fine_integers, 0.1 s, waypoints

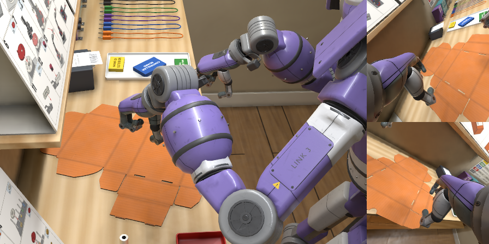R 373 -122 124, 6 0 -100, 100 0 6, 32, tips 16 14 109, 16 80 110, 6 44 74, -10 40 66. L 466 136 169, 0 0 -100, -89 46 0, 33, tips 16 -14 110, 16 -80 111, 6 -44 74, -10 -40 67. Base. Camera 176 978 909, 18 -76 -62, -97 -26 4
37326,-12197,12426,21913,21853,698,3240,1620,1436,10898,1578,7987,11025,611,4365,7427,-998,4030,6620,46645,13561,16928,-16276,26850,19,3270,1632,-1410,10967,1556,-8002,11130,614,-4357,7424,-1000,-4038,6651,0,0,0

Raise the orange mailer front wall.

35846,-10521,10426,21658,21791,954,2759,1564,1603,10808,1617,7753,10878,611,4365,7327,-998,4030,6520,47158,11628,14928,-13109,28557,30,2934,1595,-1484,10746,1561,-7820,10763,614,-4357,7524,-1000,-4038,6551,17,27,-5
